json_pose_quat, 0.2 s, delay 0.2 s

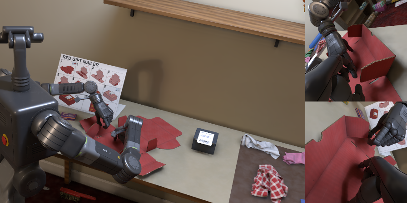R 496 -13 12, 15 -2 -99, 8 100 -1, 74, tips 15 -13 123, 15 107 123, 6 44 74, -10 40 66, -21 39 59. L 476 118 52, 9 -10 -99, -2 99 -10, 9, tips 19 -28 107, 19 -59 107, 6 -45 66, -10 -41 58, -22 -41 52. Base. Camera -494 -1154 1114, 63 61 -48, 74 -67 12
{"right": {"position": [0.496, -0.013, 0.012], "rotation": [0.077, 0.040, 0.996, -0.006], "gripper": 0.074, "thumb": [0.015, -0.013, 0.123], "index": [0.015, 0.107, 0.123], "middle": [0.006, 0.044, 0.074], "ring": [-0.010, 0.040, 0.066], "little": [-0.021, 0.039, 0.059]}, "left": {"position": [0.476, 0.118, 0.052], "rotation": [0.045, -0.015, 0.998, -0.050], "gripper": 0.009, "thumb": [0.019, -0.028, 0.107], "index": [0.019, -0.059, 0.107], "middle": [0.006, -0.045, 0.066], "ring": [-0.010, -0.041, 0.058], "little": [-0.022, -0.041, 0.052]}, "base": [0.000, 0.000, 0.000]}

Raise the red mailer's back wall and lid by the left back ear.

{"right": {"position": [0.493, -0.017, -0.007], "rotation": [0.069, 0.035, 0.997, -0.030], "gripper": 0.058, "thumb": [0.014, 0.001, 0.126], "index": [0.020, 0.090, 0.128]}, "left": {"position": [0.545, 0.120, 0.103], "rotation": [0.125, -0.022, 0.991, -0.050], "gripper": 0.014, "thumb": [0.017, -0.027, 0.106], "index": [0.018, -0.067, 0.108], "middle": [0.006, -0.044, 0.074], "ring": [-0.010, -0.040, 0.063], "little": [-0.021, -0.040, 0.057]}}
